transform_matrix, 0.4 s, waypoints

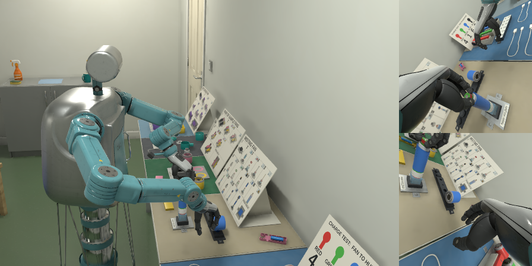R 481 -301 133, 0 0 -100, 71 70 0, 44, tips 15 17 124, 23 76 125, 6 76 125. L 388 -71 185, 0 0 -100, -94 34 0, 10, tips 15 -32 124, 24 -56 125, 6 -60 125. Base. Camera 440 -1494 920, 1 94 -34, 100 0 2
right matrix: -0.701 0.713 -0.002 0.481 0.713 0.701 -0.003 -0.301 -0.001 -0.004 -1.000 0.133; gripper: 0.044; thumb: 0.015 0.017 0.124; index: 0.023 0.076 0.125; middle: 0.006 0.076 0.125
left matrix: -0.341 -0.940 0.002 0.388 -0.940 0.341 -0.002 -0.071 0.001 -0.003 -1.000 0.185; gripper: 0.010; thumb: 0.015 -0.032 0.124; index: 0.024 -0.056 0.125; middle: 0.006 -0.060 0.125
base: 0.000 0.000 0.000

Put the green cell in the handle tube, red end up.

right matrix: -0.699 0.715 -0.002 0.481 0.715 0.699 -0.006 -0.301 -0.003 -0.005 -1.000 0.133; gripper: 0.045; thumb: 0.015 0.016 0.124; index: 0.024 0.077 0.125; middle: 0.006 0.075 0.125
left matrix: -0.340 -0.940 0.003 0.388 -0.940 0.340 -0.006 -0.071 0.005 -0.005 -1.000 0.184; gripper: 0.016; thumb: 0.015 -0.029 0.125; index: 0.024 -0.059 0.125; middle: 0.006 -0.064 0.125
